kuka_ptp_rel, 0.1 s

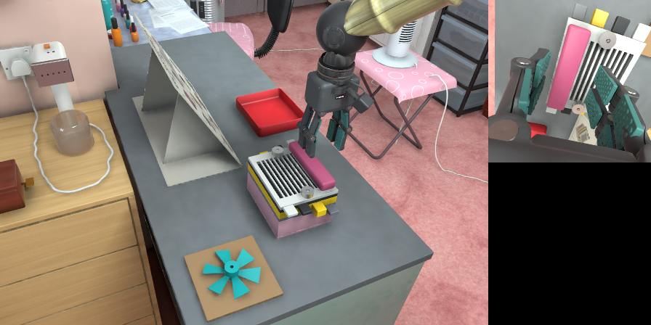R joints 158 7 9 109 -12 -50 36, 683 -195 191, 1 1 -100, 39 92 1, 54. Torso joints 506. Base. Camera 331 394 705, 52 -55 -65, -71 -70 2

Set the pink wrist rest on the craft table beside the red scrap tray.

PTP_REL {A1 -0.56, A2 -0.19, A3 -0.13, A4 0.87, A5 -0.05, A6 1.51, A7 0.13}
GRIP(49.4)
